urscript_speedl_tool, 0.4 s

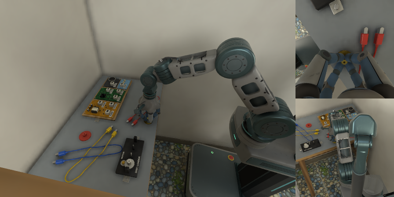R 21 571 477, 0 100 0, -17 0 99, 9, tips 0 -14 156, 13 0 157, 0 14 157, -15 0 157. Base. Camera 596, 2 67 74, 100 -3 0

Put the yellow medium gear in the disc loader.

speedl(in_tool([0.002, -0.002, -0.054, 0.00, 0.00, 0.00]), a=5)
rq_move(255)
set_thumb([0.000, 0.000, 0.000])
set_index([0.000, 0.000, 0.000])
set_middle([0.000, 0.000, 0.000])
set_ring([0.002, 0.000, 0.000])
set_base([0.000, 0.000, 0.000])
